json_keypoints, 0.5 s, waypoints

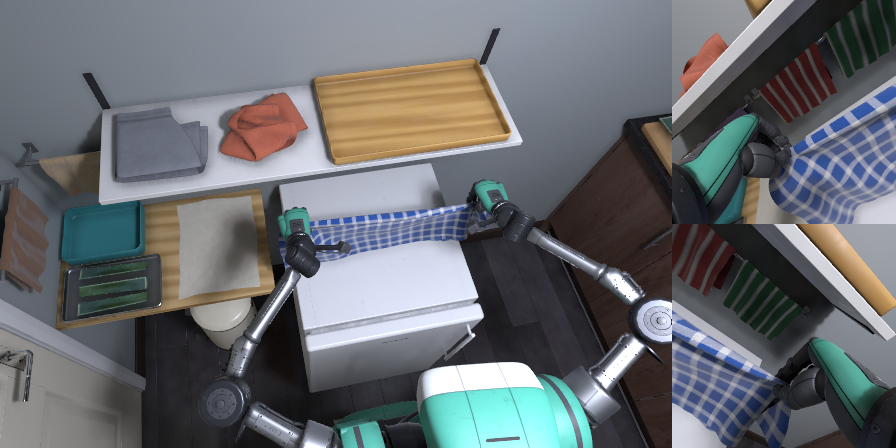R 630 -247 257, 34 0 -94, 94 1 34, 0, tips 14 33 125, 21 47 124, 4 50 124, -13 47 122, -27 48 109. L 634 236 257, 34 -1 -94, -94 2 -34, 0, tips 18 -51 120, 22 -60 127, 4 -47 122, -12 -48 122, -28 -50 109. Base. Camera 57 301 1360, 45 -13 -88, -20 -98 4
{"right": {"points": [588.6, -246.2, 370.2, 620.3, -246.7, 254.0, 639.3, -246.5, 260.9], "thumb": [14.3, 33.1, 124.6], "index": [20.9, 46.7, 124.4], "middle": [3.9, 50.0, 124.4], "ring": [-12.5, 46.6, 122.0], "little": [-27.2, 48.5, 109.2]}, "left": {"points": [593.2, 236.8, 369.9, 624.8, 236.0, 253.7, 643.6, 235.7, 260.5], "thumb": [18.1, -51.3, 119.7], "index": [21.8, -60.2, 126.9], "middle": [3.6, -47.3, 122.5], "ring": [-12.3, -48.3, 121.7], "little": [-27.7, -50.4, 109.1]}, "base": [0.0, 0.0, 0.000]}

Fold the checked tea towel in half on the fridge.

{"right": {"points": [584.5, -248.7, 360.7, 616.3, -249.2, 244.5, 635.1, -249.1, 251.4], "thumb": [16.1, 46.5, 120.8], "index": [20.1, 41.5, 122.1], "middle": [4.1, 49.0, 123.7], "ring": [-12.5, 47.3, 121.9], "little": [-27.5, 49.2, 109.2]}, "left": {"points": [589.7, 233.9, 360.9, 621.4, 233.2, 244.7, 640.2, 232.9, 251.5], "thumb": [21.0, -77.3, 102.3], "index": [19.2, -31.1, 113.7], "middle": [4.5, -42.5, 119.4], "little": [-27.6, -50.4, 109.1]}, "base": [0.0, 0.1, 0.000]}
